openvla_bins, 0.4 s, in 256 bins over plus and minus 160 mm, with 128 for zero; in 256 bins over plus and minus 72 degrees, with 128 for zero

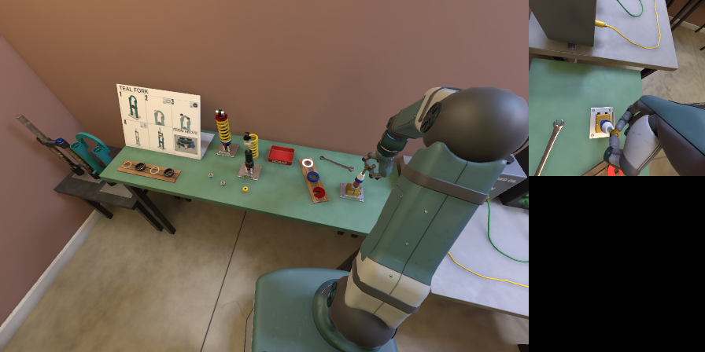R 383 -31 803, -34 8 94, 45 89 9, 4, tips 18 33 106, 18 59 107, 7 44 71. Base. Camera 798, 0 -60 -80

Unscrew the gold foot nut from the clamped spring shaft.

128 129 127 128 101 93 0 128 131 128 129 126 127 128 128 124 128 128 128
